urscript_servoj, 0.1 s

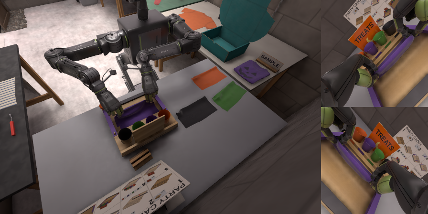R joints 81 94 -73 120 83 -56 14, 427 -388 77, 11 -1 -99, 96 26 11, 0, tips 17 43 122, 24 57 125, 6 55 124, -10 43 56, -22 41 51. L joints 100 -12 -91 88 57 -84 86, 430 -207 76, 11 0 -99, -95 29 -11, 0, tips 17 -43 122, 23 -58 124, 6 -56 124, -10 -43 56, -22 -42 51. Torso joints 238. Base. Camera 874 -416 725, -47 30 -83, 53 85 1
servoj([1.4203, 1.6349, -1.2663, 2.0965, 1.4446, -0.9748, 0.2492]) # right
rq_move(255) # right
set_thumb([0.017, 0.043, 0.122]) # right
set_index([0.024, 0.057, 0.125]) # right
set_middle([0.006, 0.055, 0.124]) # right
set_ring([-0.010, 0.043, 0.056]) # right
set_little([-0.022, 0.041, 0.051]) # right
servoj([1.7512, -0.2114, -1.5902, 1.5300, 0.9959, -1.4675, 1.4940]) # left
rq_move(255) # left
set_thumb([0.017, -0.043, 0.122]) # left
set_index([0.023, -0.058, 0.124]) # left
set_middle([0.006, -0.056, 0.124]) # left
set_ring([-0.010, -0.043, 0.056]) # left
set_little([-0.022, -0.042, 0.051]) # left
set_torso([0.238])
set_base([0.000, 0.000, 0.0000])

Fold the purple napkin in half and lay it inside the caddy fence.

servoj([1.3925, 1.6902, -1.2949, 2.1449, 1.4277, -0.9003, 0.2586]) # right
set_thumb([0.016, 0.049, 0.119]) # right
set_index([0.023, 0.051, 0.123]) # right
set_middle([0.006, 0.053, 0.122]) # right
set_ring([-0.010, 0.042, 0.056]) # right
set_little([-0.021, 0.041, 0.051]) # right
servoj([1.7333, -0.2141, -1.6125, 1.5834, 0.9616, -1.4783, 1.5457]) # left
set_thumb([0.017, -0.049, 0.120]) # left
set_index([0.023, -0.053, 0.123]) # left
set_middle([0.006, -0.053, 0.122]) # left
set_ring([-0.011, -0.044, 0.055]) # left
